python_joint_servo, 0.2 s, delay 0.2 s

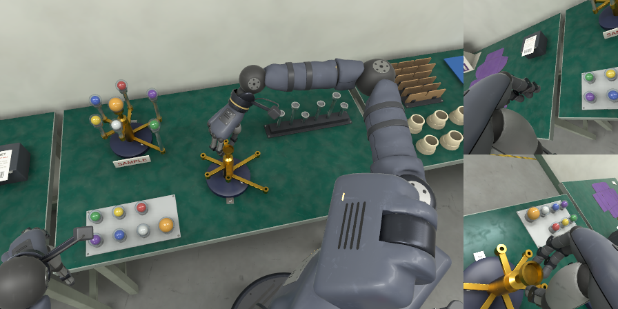R joints 100 46 -99 98 123 -59 -47, 511 -115 182, 1 1 -100, 0 100 1, 22, tips 16 27 124, 23 69 125, 5 58 123, -11 43 56, -22 42 51. L joints 61 73 -25 115 76 -97 31, 475 381 310, 0 0 -100, -100 0 0, 96, tips 15 12 123, 21 -106 124, 4 -106 125, -13 -107 122, -28 -104 102. Torso joints 649. Base. Camera 98 242 1008, 39 -36 -85, -67 -74 1
right.servo_j([1.744, 0.803, -1.724, 1.702, 2.140, -1.033, -0.825])
right.gripper.move(0.022)
right.move_thumb(0.016, 0.027, 0.124)
right.move_index(0.023, 0.069, 0.125)
right.move_middle(0.005, 0.058, 0.123)
right.move_ring(-0.011, 0.043, 0.056)
right.move_little(-0.022, 0.042, 0.051)
left.servo_j([1.069, 1.278, -0.429, 2.004, 1.333, -1.691, 0.541])
left.gripper.move(0.096)
left.move_thumb(0.015, 0.012, 0.123)
left.move_index(0.021, -0.106, 0.124)
left.move_middle(0.004, -0.106, 0.125)
left.move_ring(-0.013, -0.107, 0.122)
left.move_little(-0.028, -0.104, 0.102)
torso.move(0.649)
base.move(0.000, 0.000, 0.000)

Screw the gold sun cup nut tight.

right.servo_j([1.747, 0.805, -1.726, 1.714, 2.140, -1.034, -0.815])
right.gripper.move(0.036)
right.move_thumb(0.017, 0.018, 0.124)
right.move_index(0.023, 0.076, 0.126)
right.move_middle(0.005, 0.070, 0.124)
right.move_ring(-0.011, 0.042, 0.057)
right.move_little(-0.021, 0.041, 0.052)
left.servo_j([1.068, 1.280, -0.428, 2.006, 1.334, -1.690, 0.541])
